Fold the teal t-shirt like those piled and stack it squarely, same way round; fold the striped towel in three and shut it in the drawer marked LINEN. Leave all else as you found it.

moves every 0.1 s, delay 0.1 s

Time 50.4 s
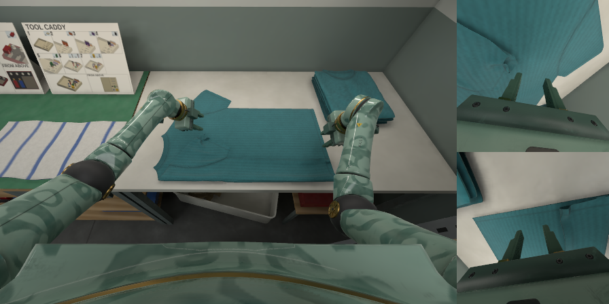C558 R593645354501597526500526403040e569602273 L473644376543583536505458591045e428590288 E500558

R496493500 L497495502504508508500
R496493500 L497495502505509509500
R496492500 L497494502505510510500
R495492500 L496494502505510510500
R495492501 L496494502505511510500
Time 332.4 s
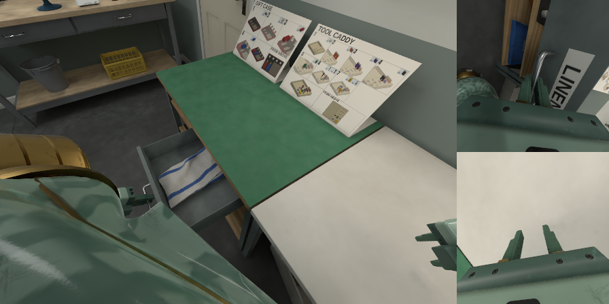C552 R617621270521596518520513403040e621564190 L428668326567562542553421532010e407595244 E538552

L522501515
L521501515
L521501515
L522501515
L522501515
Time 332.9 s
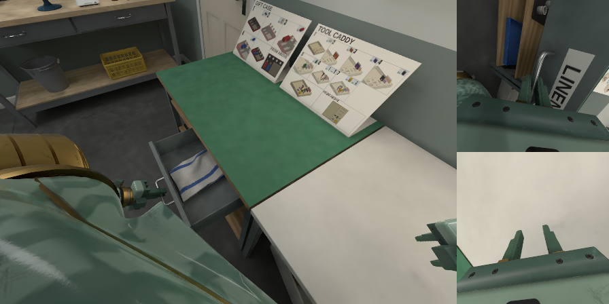C552 R617621270521596518520513403040e621564190 L440668334567562542553421532010e409599248 E538552

L522501515
L522501515
L521501515e510509510
L521501515
L521501515
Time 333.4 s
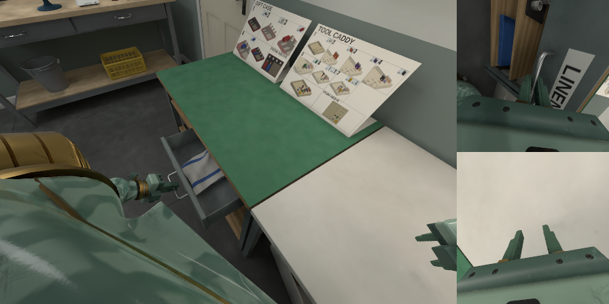C552 R617621270521596518520513403040e621564190 L450668340567562542553421532010e412601251 E538552

L520502515
L520502514
L519502514
L518502514
L517502513
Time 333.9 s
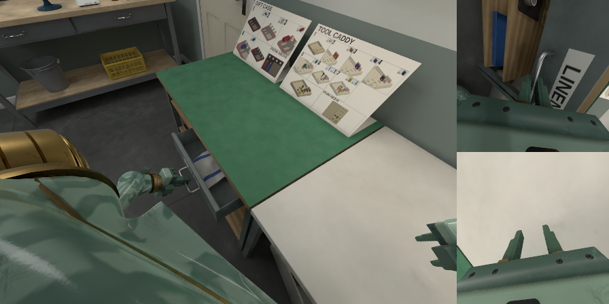C552 R617622270521596518520513403040e621564190 L460668346567562542552421532010e416605256 E538552

L517502513
L517502513
L516502512
L514502511
L513502511
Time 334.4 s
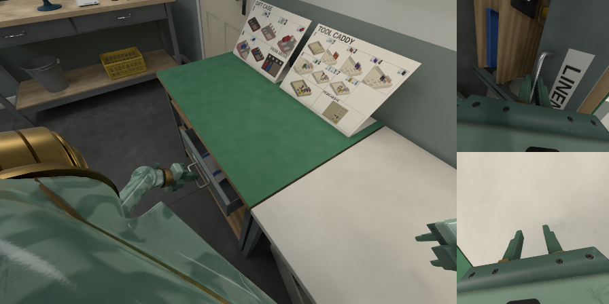C552 R617622270521596518520513403040e621564190 L469668351567562542552421532010e419607261 E538552

L513502511
L512502510
L510502509
L507502507
hold
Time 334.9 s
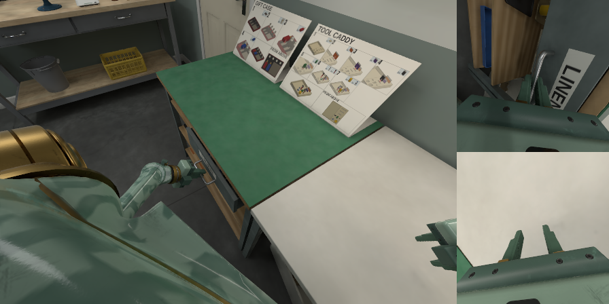C552 R617621270521596518520513403040e621564190 L475668355567561542552421532010e422609265 E538552

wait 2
L502501504
L504501505
L505501505
L505501505
L505501505
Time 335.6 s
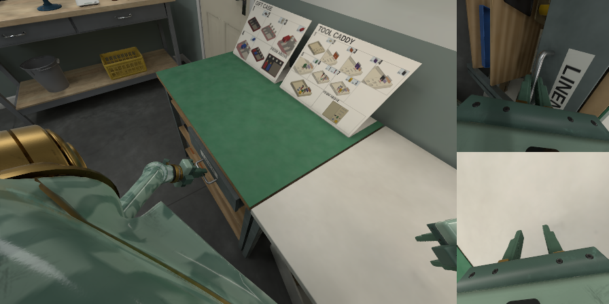C552 R617621270521596518520513403040e621564190 L476668355567562542552421532010e424609266 E538552

L505501505
L505500504e507503502
L505500504
L506500505
L506500505
